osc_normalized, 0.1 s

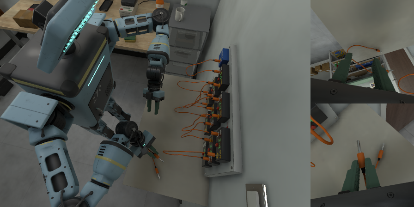R 420 -244 148, 60 -20 -77, -43 -90 -10, 12. L 360 -21 149, 10 -65 -75, 87 -31 39, 40. Base. Camera 449 -366 896, -10 46 -88, 98 22 0

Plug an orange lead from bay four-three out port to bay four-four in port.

[-0.010, 0.044, 0.147, 0.043, -0.010, 0.050, 1.00, 0.000, 0.000, 0.000, 0.000, 0.000, 0.000, 0.28, 0.000, 0.000, 0.000]
